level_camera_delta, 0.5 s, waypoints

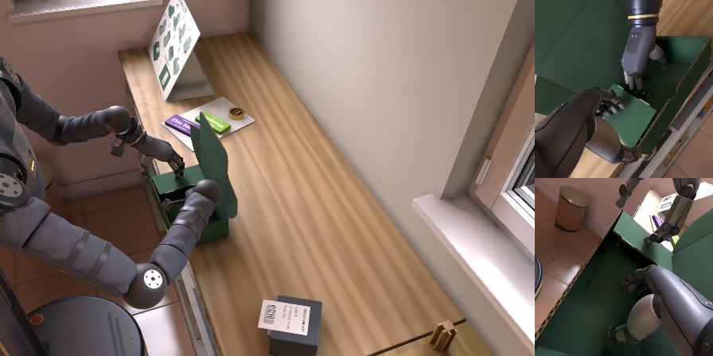R -168 1109 1002, 1 100 1, -34 -1 94, 70, tips 15 3 124, 22 88 125, 4 88 125, -12 90 122, -27 92 108. L -272 1032 1090, -1 100 1, -100 -1 0, 72, tips 16 -4 124, 22 -91 125, 3 -92 125, -12 -92 121, -27 -91 108. Base. Camera 1945, 3 69 73, 100 -4 0

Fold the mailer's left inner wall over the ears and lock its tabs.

R500515497498500500499t500502501i499500500m500501500r500500500 L505500523500563505501t499502500i500500500m501501501r500500500l500498499 B500500500
